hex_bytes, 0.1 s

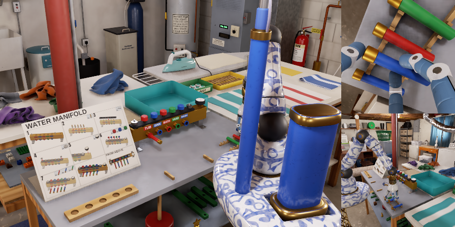R 376 803 1562, 0 100 0, -62 0 79, 38, tips 0 -54 147, 13 3 148, -14 3 149. Base. Camera 856, 1 41 91, 100 -2 0

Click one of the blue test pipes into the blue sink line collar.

90886E7AA800800800D59800800800800800800800800800800800800
